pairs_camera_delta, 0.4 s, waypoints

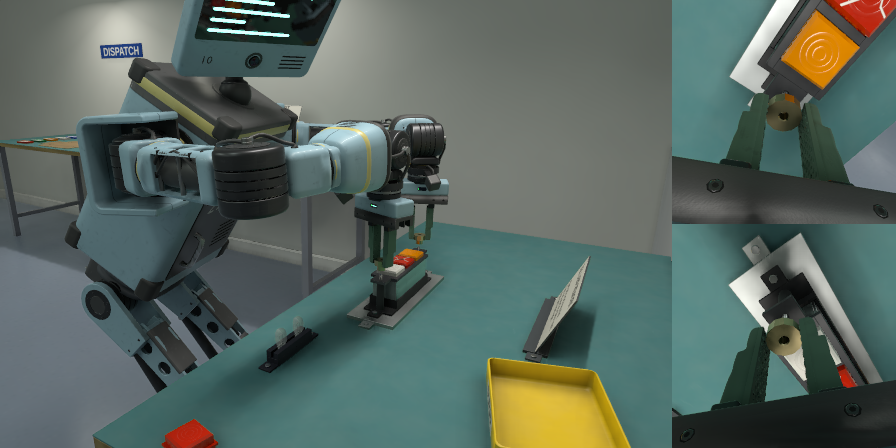R 87 66 936, -1 96 27, -63 -21 75, 25. L 187 21 1096, 0 96 28, -99 -4 14, 25. Base. Camera 442, 0 -96 -28

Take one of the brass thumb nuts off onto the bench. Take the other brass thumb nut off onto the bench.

R: position x=+7 y=+7 z=-79 rotation rx=-0.1 ry=+19.5 rz=+5.3 grip=-6 | L: position x=+66 y=-14 z=-10 rotation rx=+0.0 ry=+0.1 rz=-0.1 grip=-6 | base forward=+0 left=+0 turn_left=+0.0
